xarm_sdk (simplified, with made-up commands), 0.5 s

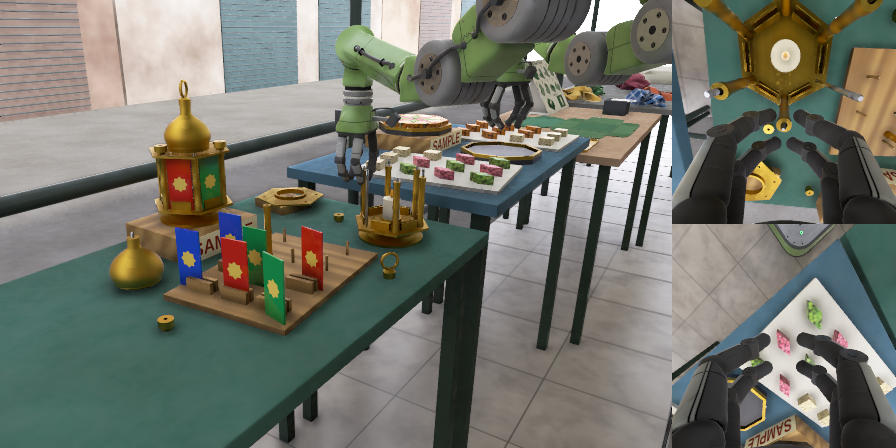R 392 -461 202, 0 0 -100, 61 79 0, 28, tips 19 -22 146, 18 22 146, -18 22 146, -18 -22 146. L 572 -82 124, 0 0 -100, -12 99 0, 18, tips 19 18 146, 18 -16 147, -18 -10 146, -18 11 146. Base. Camera -38 878 422, 54 -77 -34, -82 -57 0
right.set_servo_cartesian([391.5, -461.0, 202.3, -179.8, -0.1, 142.4])
right.set_gripper_position(191)
right.move_thumb(18.8, -22.2, 146.4)
right.move_index(18.4, 22.3, 146.5)
right.move_middle(-18.4, 22.2, 146.4)
right.move_ring(-18.4, -22.1, 146.4)
left.set_servo_cartesian([572.0, -81.5, 123.5, -179.8, 0.0, -173.0])
left.set_gripper_position(122)
left.move_thumb(18.5, 17.6, 146.0)
left.move_index(18.4, -16.4, 146.6)
left.move_middle(-18.4, -10.2, 146.0)
left.move_ring(-18.4, 10.9, 145.8)
base.move(0.0, 0.0, 0.0)

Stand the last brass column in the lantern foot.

right.set_servo_cartesian([391.8, -461.2, 202.1, -179.8, -0.1, 142.4])
right.set_gripper_position(193)
right.move_thumb(18.1, -22.6, 146.3)
right.move_index(18.4, 22.6, 146.5)
right.move_middle(-18.4, 22.9, 146.4)
right.move_ring(-18.4, -21.9, 146.4)
left.set_servo_cartesian([573.3, -77.4, 161.1, -179.8, 0.0, -172.2])
left.set_gripper_position(192)
left.move_thumb(18.5, 22.9, 146.5)
left.move_index(18.4, -21.9, 146.4)
left.move_middle(-18.4, -21.3, 146.1)
left.move_ring(-18.4, 21.7, 146.9)
base.move(0.0, 0.1, 0.0)
